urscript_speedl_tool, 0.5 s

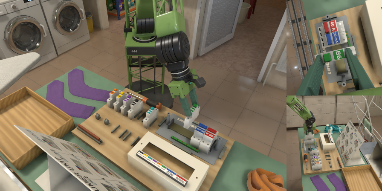R 164 550 542, 33 91 -25, -61 0 -79, 43. Base. Camera 720, -2 66 75, 100 3 0

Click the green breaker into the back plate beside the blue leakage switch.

speedl(in_tool([-0.023, 0.000, 0.101, 0.00, 0.00, 0.00]), a=5)
rq_move(171)
set_base([0.000, 0.000, 0.000])
